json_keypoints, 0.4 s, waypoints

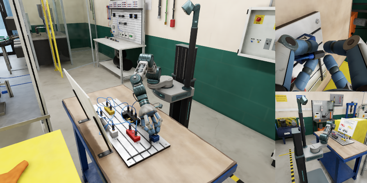R 575 558 77, 10 78 -61, 75 34 56, 21, tips 0 -21 156, 19 0 156, 0 19 156, -21 0 156. Base. Camera 1052 1200 706, -45 -78 -43, -87 50 -1
{"arm": {"points": [563.8, 463.5, 150.5, 560.1, 550.6, 65.6, 590.7, 564.5, 88.3], "thumb": [0.0, -20.6, 156.4], "index": [18.9, 0.0, 156.2], "middle": [0.0, 18.9, 156.1], "ring": [-21.3, 0.0, 156.2]}, "base": [0.0, 0.0, 0.000]}

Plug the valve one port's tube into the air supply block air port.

{"arm": {"points": [563.8, 463.4, 147.9, 560.0, 550.3, 62.7, 590.4, 564.2, 85.1], "thumb": [0.0, -20.4, 156.2], "index": [18.9, 0.0, 156.3], "middle": [0.0, 18.9, 156.3], "ring": [-20.5, -1.0, 156.0]}}
